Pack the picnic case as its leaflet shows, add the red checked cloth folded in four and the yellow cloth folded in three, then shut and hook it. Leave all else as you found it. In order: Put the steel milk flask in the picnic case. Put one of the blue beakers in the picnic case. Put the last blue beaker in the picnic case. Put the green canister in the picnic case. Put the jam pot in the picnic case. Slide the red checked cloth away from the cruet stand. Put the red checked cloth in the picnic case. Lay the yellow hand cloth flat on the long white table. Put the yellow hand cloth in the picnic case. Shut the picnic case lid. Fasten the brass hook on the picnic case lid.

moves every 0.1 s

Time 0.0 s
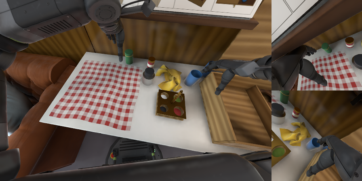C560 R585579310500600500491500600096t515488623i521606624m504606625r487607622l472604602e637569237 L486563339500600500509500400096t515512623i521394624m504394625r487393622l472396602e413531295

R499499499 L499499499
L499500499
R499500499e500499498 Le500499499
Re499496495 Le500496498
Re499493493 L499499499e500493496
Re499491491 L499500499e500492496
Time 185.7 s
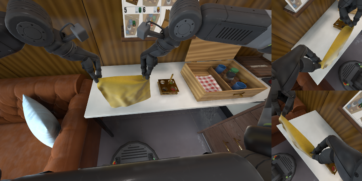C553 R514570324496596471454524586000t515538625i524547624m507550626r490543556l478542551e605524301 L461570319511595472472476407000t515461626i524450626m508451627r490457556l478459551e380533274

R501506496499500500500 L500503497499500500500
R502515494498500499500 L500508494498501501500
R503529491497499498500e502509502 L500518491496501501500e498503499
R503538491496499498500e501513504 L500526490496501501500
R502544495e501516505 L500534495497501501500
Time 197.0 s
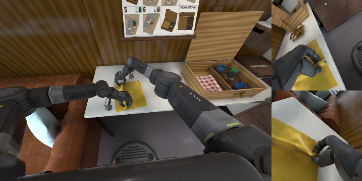C553 R473641373500600500400500494012t515532625i524557626m506560625r490540566l478539559e536574314 L486641326501600500403501477012t514470625i524443626m506443626r490459566l479461559e396570289

Rt501506500i500494500m500496501 Lt500494500i500506500m500506500
Rt500506500i500494500m500495500 Lt501493500i500506500m500506500
Rt500507499i500494499m500494499 L500503499t501497499i500506499m500501499
Rt500508499i499493498m500494499 L500503499i499507498
Rt500503499m500495500 Lt502481494i497508497m499508496r500500499l500500499
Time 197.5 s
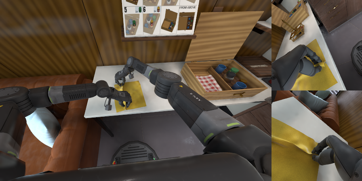C553 R473641373500600500400500494000t515536625i525550626m506553626r490540566l478539559e536574314 L486641326501600500403501477005t514468625i524450625m506447625r490459566l479461559e396570289

Rm500495500 L501502499t504467487i495513494m499514493r500500497l500500498
Rm500494499 Lt506458479i494518491m498518490l501500497
R502502499t501511497i498497499m500497498 Li495519490r500500497
Rt503526490i496490496m499491494r500501498l501501498 L500502499r500500497l501499497
Rt505539481i494483492m498485490r500500497
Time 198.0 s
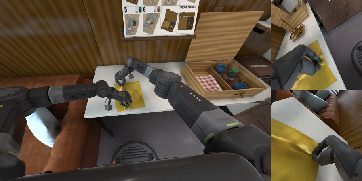C553 R473641373500600500400500494000t515536625i523550625m507551625r490540565l479539558e536574314 L486641326501600500403501477000t514463624i525450625m507451624r490460561l479460555e396570289

Rt506541478i494481490m497482489l501501497 Lr500500497l500500498
Rr500500497 L500503498m498516490r500500497l500500498
Rr500500497l500500498 Ll500500498
Rr500500497l500500498 Lr500499498l500499498
Rr500500497l500500498
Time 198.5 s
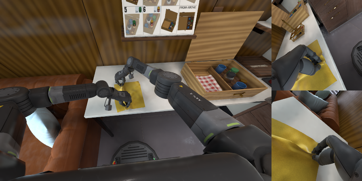C553 R473641373500600501400500494000t515537625i525549625m507552626r490540560l479540554e536574314 L486641326501600500403501477000t514463624i525450625m506451624r491459558l479460552e396570289

Rl500501498 Lr499499498l500499499
Rr500501497l500501498 Lr499499499l500499499
Ri493482491l500501498 L500502498
R502496499r500501498l500501498 L500497498r500499499l500499499
R503489499r500501499 L499489498r500499499
R505478499 L498477499r500499499
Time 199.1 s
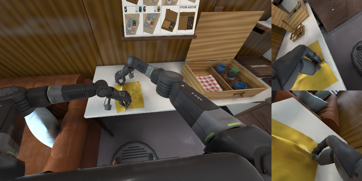C553 R473639372500600500400500494000t515536625i524548625m507552626r490541557l478542551e538574314 L486639325501600500403501477000t514463624i525450625m506451624r490458556l478458551e395570288

R506467498t506541478r499501499 L497466498i493519491
R507458497500501500500r499501499 L496457497500501501500
R506452496499502500500m497481488r500501499 L496453495500502501500e492475498
R506448495499504500500 L497448495500503500500m499517490e494472499
R505445494499504500500e523471506 L498446493499504500500t506461479
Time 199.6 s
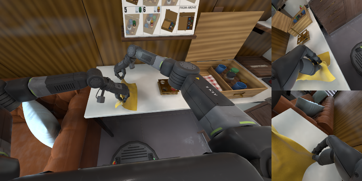C553 R476618371501600500400501498000t515537625i524548625m507552626r490543556l478542551e551565319 L484618324500600501402500480000t514463624i524451625m506451624r490457556l478458551e391560287

R506444494500504500500e522469505 L498444493499505500500
R505443494500504501500e518469503 L499443493500505500500
R506444495500504500500e514470501 L500443494500504500500
R507444496499503500500e509471500 L503443495
R509444497e506472499 L506445497499501501500
